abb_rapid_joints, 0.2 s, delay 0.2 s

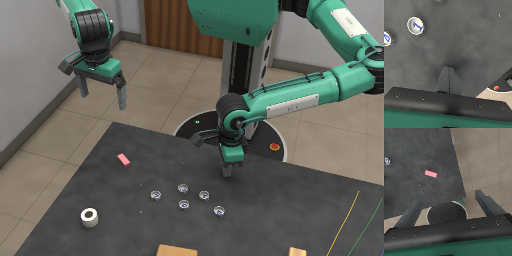R joints 96 25 -86 75 -87 98 -130, 694 -136 986, 0 0 -100, 0 -100 0, 110. L joints 88 38 -98 90 88 -81 -4, 645 208 820, 0 0 -100, -83 -56 0, 0. Torso joints 544. Camera 1350 430 1630, -68 -32 -67, -43 90 1
T_ROB_R: MoveAbsJ [96.0,25.5,-85.6,75.0,-86.7,98.1,-130.1], vmax, fine, tool0;
T_ROB_R: g_MoveTo 110.0;
T_ROB_L: MoveAbsJ [88.0,38.3,-97.8,89.7,88.1,-80.7,-4.3], vmax, fine, tool0;
T_ROB_L: g_MoveTo 0.0;
Set_torso [544.3];

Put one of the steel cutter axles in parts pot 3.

T_ROB_R: MoveAbsJ [96.0,25.5,-85.6,75.2,-86.7,98.1,-130.0], vmax, fine, tool0;
T_ROB_L: MoveAbsJ [89.6,38.7,-96.6,90.5,89.2,-82.7,-4.1], vmax, fine, tool0;
